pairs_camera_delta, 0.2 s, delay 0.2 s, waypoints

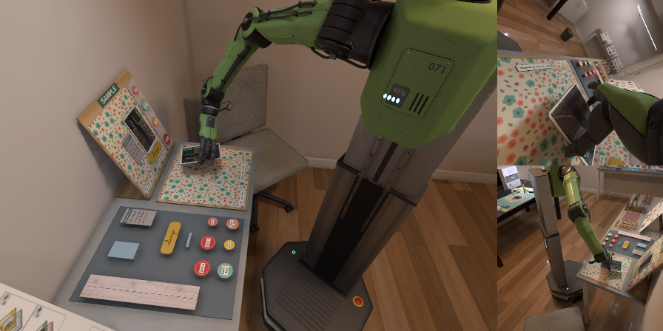R -174 -57 1034, -41 73 54, 23 66 -72, 96, tips 15 1 124, 27 143 97, 4 112 127, -15 134 108. Base. Camera 761, 4 -72 -69

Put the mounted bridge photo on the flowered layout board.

position x=+0 y=+0 z=+0 rotation rx=+0.1 ry=+0.0 rz=+0.0 thumb thumb_x=+0 thumb_y=+5 thumb_z=+1 index index_x=+0 index_y=+1 index_z=-1 middle middle_x=+0 middle_y=-7 middle_z=+1 ring ring_x=+0 ring_y=+0 ring_z=+0 | base forward=+0 left=+0 turn_left=-0.4
